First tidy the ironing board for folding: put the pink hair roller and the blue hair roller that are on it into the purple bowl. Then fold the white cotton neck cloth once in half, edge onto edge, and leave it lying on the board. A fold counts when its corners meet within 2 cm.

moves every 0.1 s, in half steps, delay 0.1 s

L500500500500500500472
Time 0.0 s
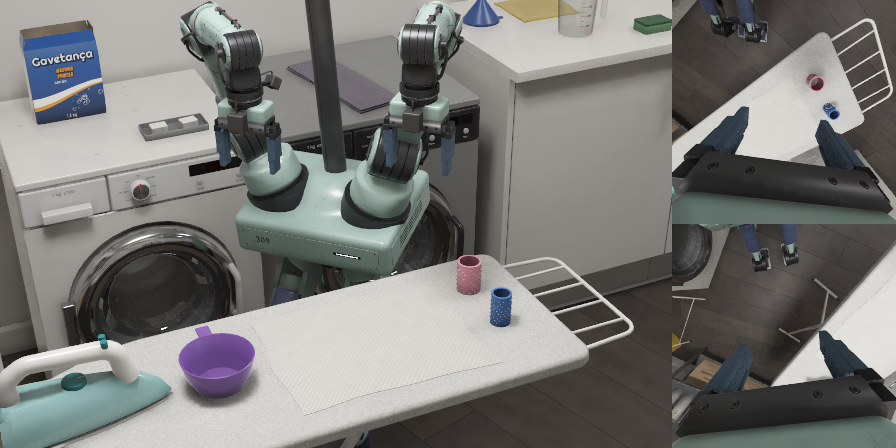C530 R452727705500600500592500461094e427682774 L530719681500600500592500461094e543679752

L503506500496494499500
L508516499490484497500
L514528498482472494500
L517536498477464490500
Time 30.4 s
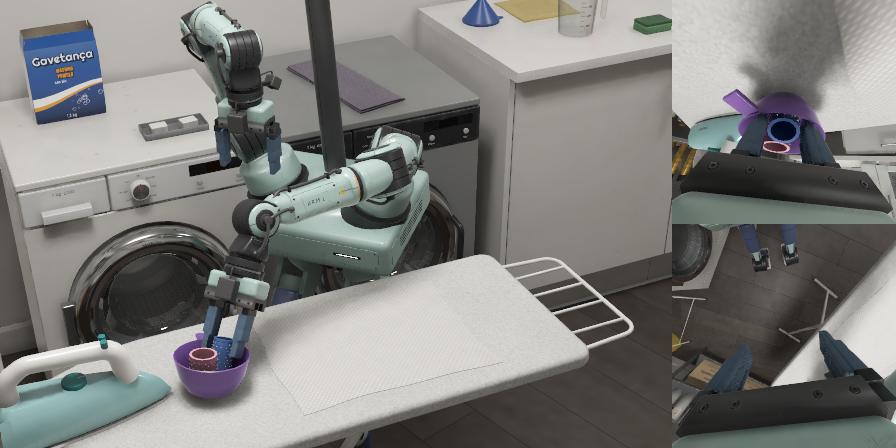C530 R452727705500600500592500461094e428683774 L442771615473580446589500455046e514728697

R529516492498480499500 L502458507
R536520492498474499500 L503452510
R547524488497466500500 L507444510
R558528484496460499500 L517442511500500500534
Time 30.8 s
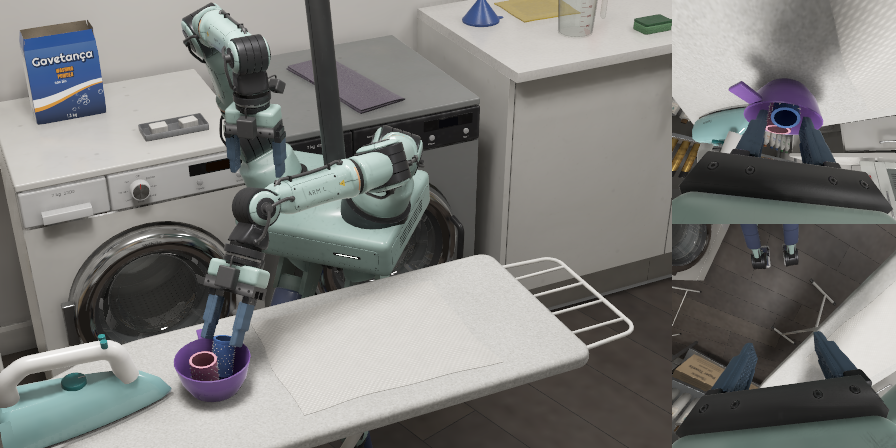C530 R456730703501600499596499472080e429683773 L443764617473580446589500455046e514725698

R569532479496456499500 L540450510504500498500e527476508
R574534479497456498500 L567464511509500494500e544480505
R580532478497456498500 L598486509514498491500
R582530475495458496500 L621500509517498491500
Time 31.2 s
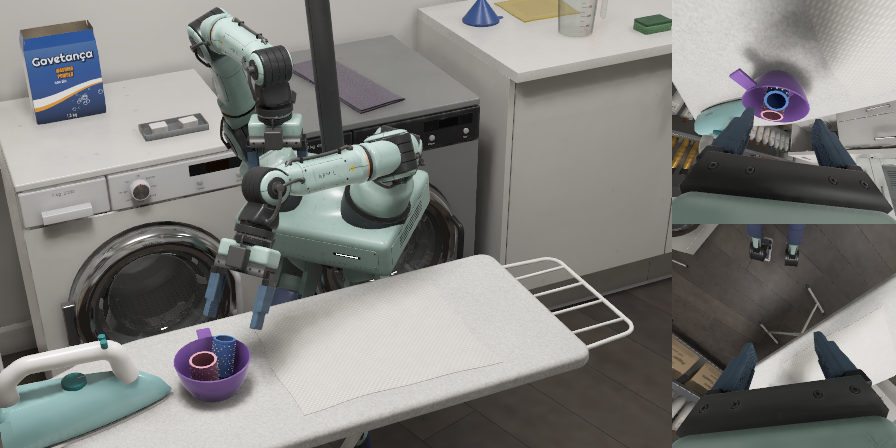C530 R467735700502600497600498496080e432684769 L450756618474581448589500455080e518721699

R584530476495458496500 L634510509520498490500
R585530477494458498500 L638512510520498490500
R585530477496458499500 L637512509520498490500e570492513
R587532475496458499500 L637512509520498490500e566496512
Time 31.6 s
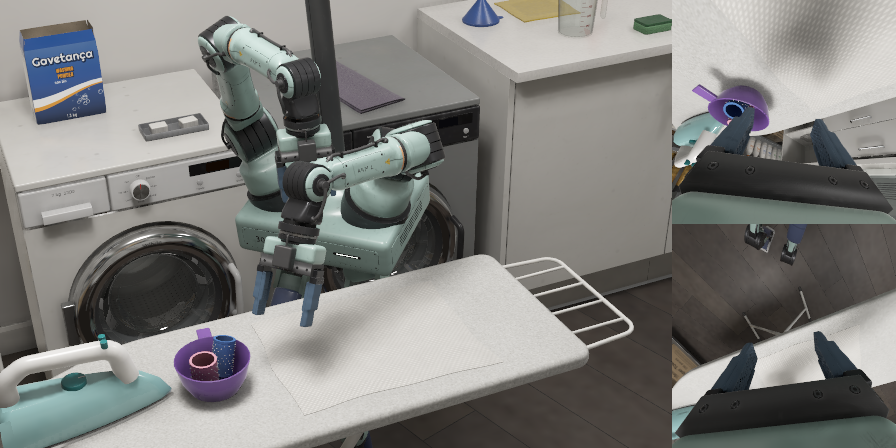C530 R481740696504600495598497521080e438687763 L471758620479588457590500456080e530718701

R585534474497458498500 L637514509520498490500e560500513
R587536475497458498500 L640514508520498490500e555500514
R585540477497458498500 L638516510518498489500e550502513
R585542477496460499500 L638518510520498490500e546506510
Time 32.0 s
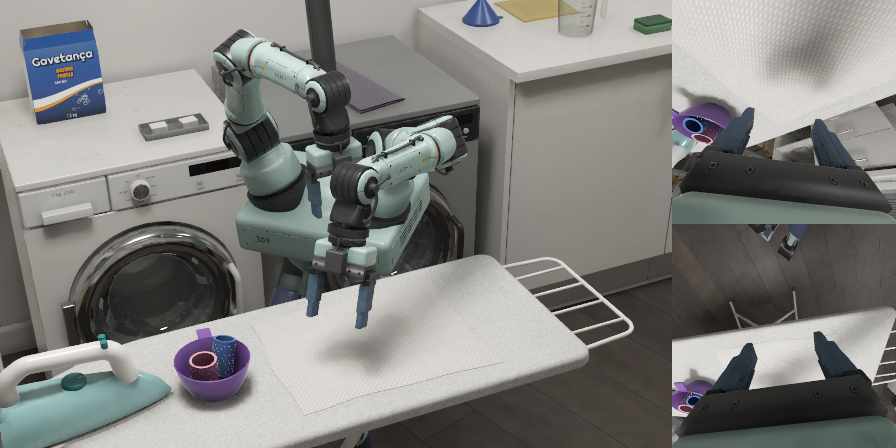C530 R495746692506600495590497544080e446692756 L494760621485593467590499457080e541717703

R584546476496460499500 L637520509518498489500e541508509
R584548476494460498500 L637522509520498490500e536512505
R583552477495456496500 L635524507517498491500e534514505
R583554477495454496500 L634524509517498491500e530518503
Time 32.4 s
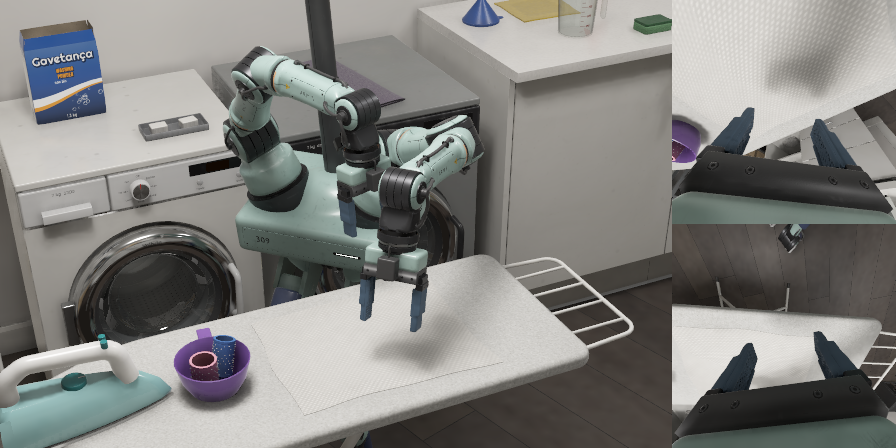C530 R509753688508600494577498563080e455699749 L517763622490597477591499458080e548718705

R583558477497454498500 L634526509516498492500e527522501
R583560477496454499500 L634528509514498491500e522524494
R581562479496456499500 L630528508514498491500e515530494
R576558480494460498500 L620528508514498491500e507532488
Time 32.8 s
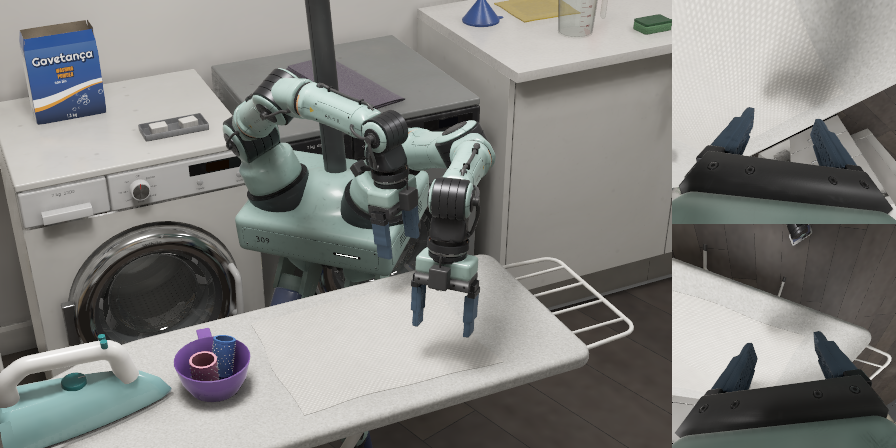C530 R523763684510599494558499582080e465708744 L539767624495599486591498459080e553721705

R561548483497468498500 L595522507512498494500e501530486
R542536487497476498500 L569518505509498494500e497522488
R523522493498486499500 L539510502e496514492
Le495508496
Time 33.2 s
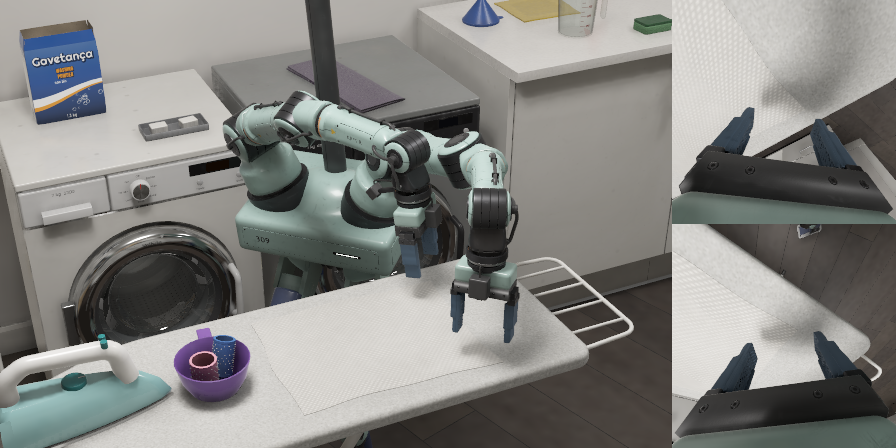C530 R533771681512599494542500591080e475719741 L555771625499600492591498459080e554726703

L504500501
hold
hold
hold
hold
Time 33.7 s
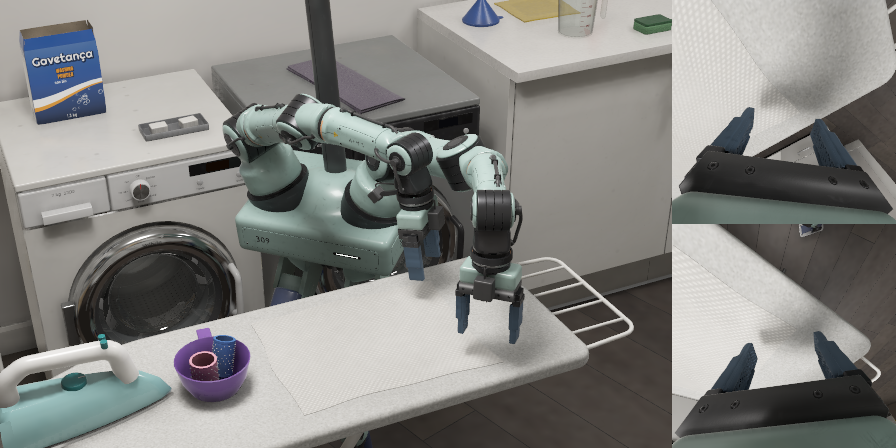C530 R533771681513599494540500592080e477721741 L556771625499600493591497459080e554727703

R502516494 L498516499502500501500
R502532487498500499500 L495534496505498504500
R505552481496500499500 L494552495506498505500
R505558481494500498500 L492558494508498506500
R505552486 L494554498
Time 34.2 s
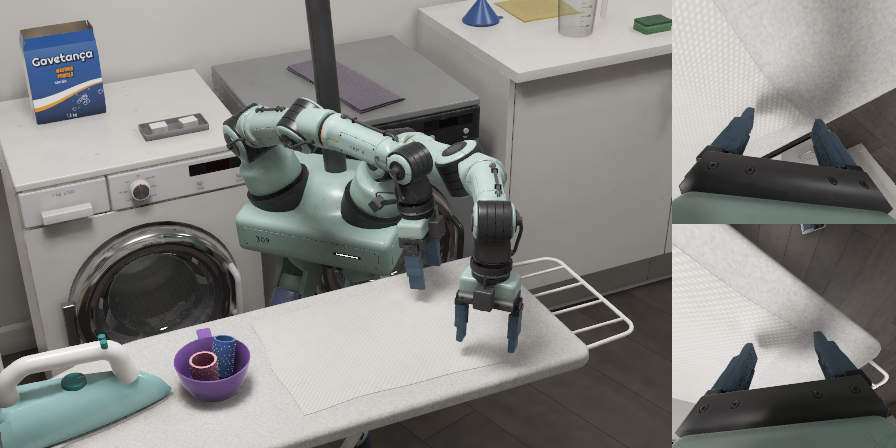C530 R534776679513599493540501591080e477723740 L555777624498600495592500460080e553730701

R503542492 L496542499
L500526500
R500514500
hold
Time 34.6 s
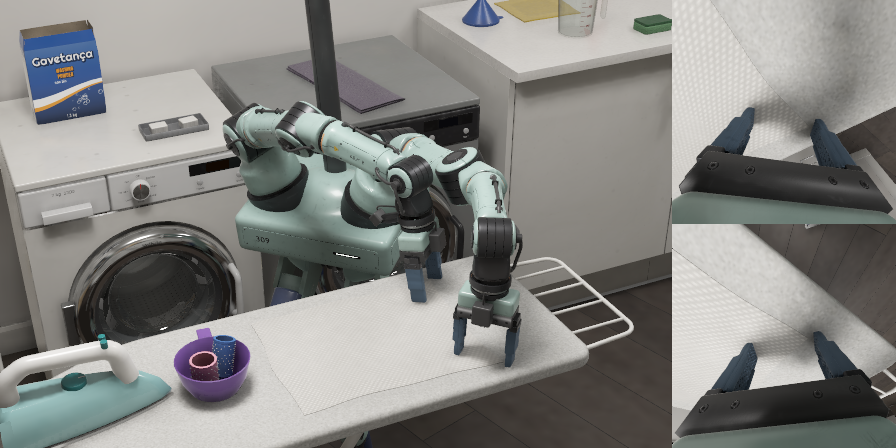C530 R534781678514599491540502591080e476724739 L554782624496600496592502460079e553733700

hold
hold
R496512495500500503489 L496508502502500501490
R494510488500500503477 L492508504502500501477
R492510484499500502500 L488508506
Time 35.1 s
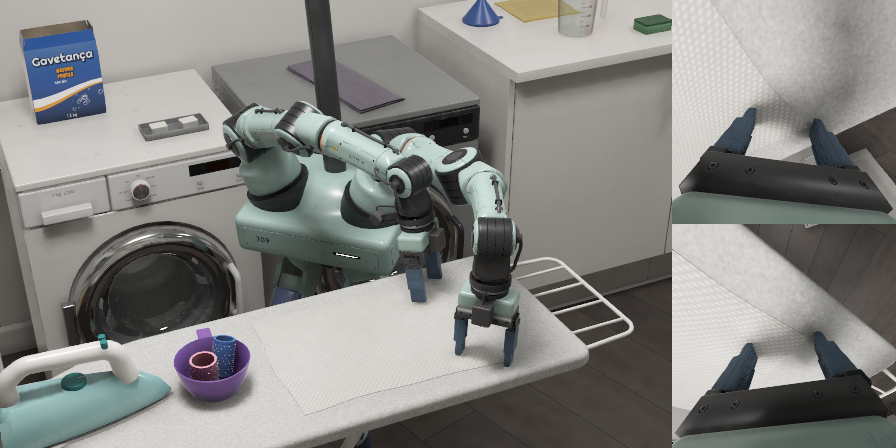C530 R534782678514599491540502591077e476724739 L554782624496600497592502460070e553733700

R494510485499498502490 L485508506502500501490
R492510481499500502490 L482508507502500501490
R492510481499500502490 L484508505502500501490
R490510477496500502490 L481508505502500504490
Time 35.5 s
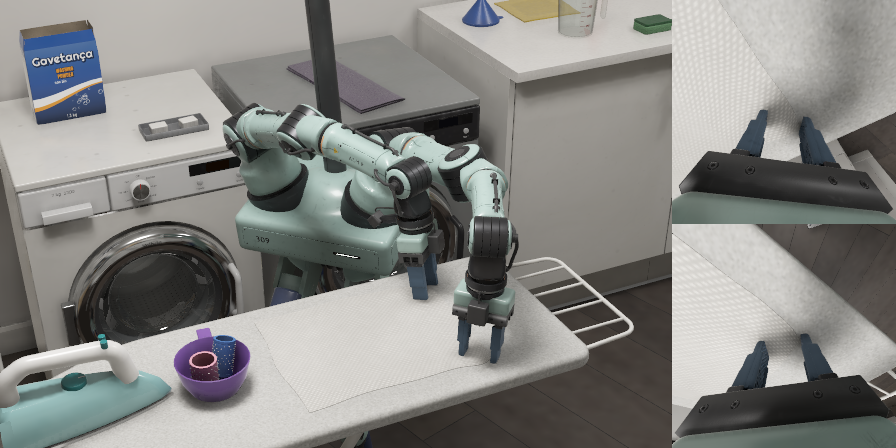C530 R533782676513599491540503592046e477726738 L552782626496600497592503461046e554732701

R490510480496500502490 L482508504502500504490
R489510479496500502490 L481508505501500506490
R490510480495500504494 L482508504502500507494
R492506481491500506500 L484506505503500510500
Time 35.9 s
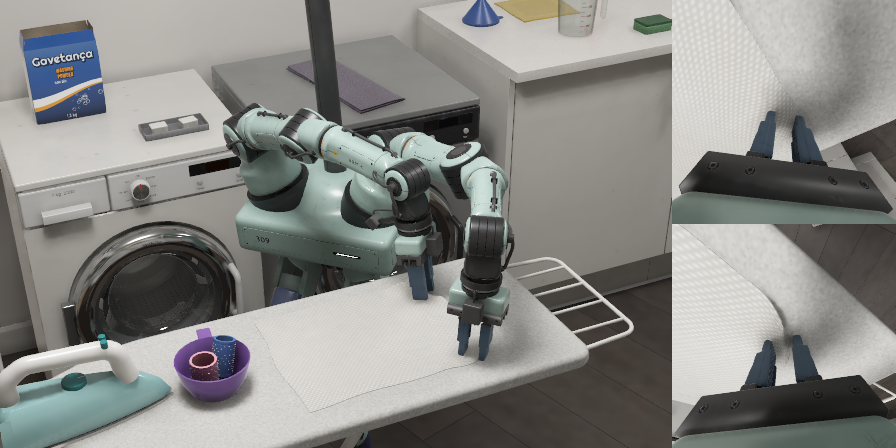C530 R532781674513599489540505592026e478728738 L550782627494600498592505461026e555731702

R494504488488500506500 L489502502506500512500
R498502496488500506500 L500500497506500512500
R504502508 L512500491
R507502518 L522500487
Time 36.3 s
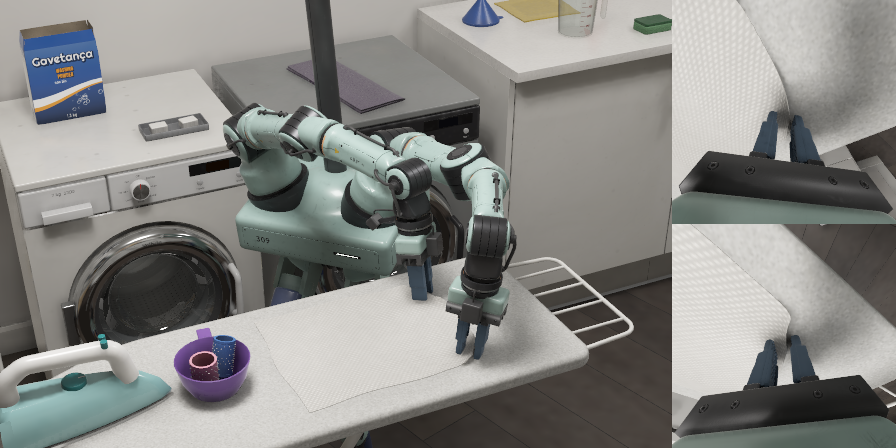C530 R532781672511598484540510591022e477726739 L548782627489599500591510461021e555732701

R509502524500500500492 L525500487500500500492
R511502526507500498500 L523500490498500493500
R508500519512500494487 L518500493494500488494
R506498512515500494500 L511498496492500484487
